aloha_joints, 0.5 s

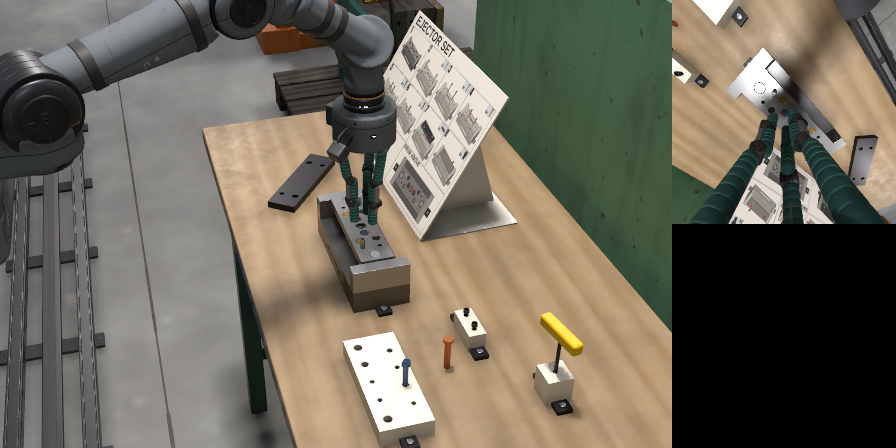R joints 2 -20 69 59 -17 61 -88, 679 145 126, 0 0 -100, -100 0 0, 20. Torso joints 939. Base. Camera 336 -1077 966, 19 80 -56, 97 -25 -2
[0.029, -0.343, 1.202, 1.030, -0.289, 1.067, -1.543, 0.15, 0.939, 0.000, 0.000, 0.000]

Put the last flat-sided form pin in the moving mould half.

[0.246, -0.426, 1.081, 1.217, -0.261, 0.986, -1.699, 0.22, 0.939, 0.000, 0.000, 0.000]
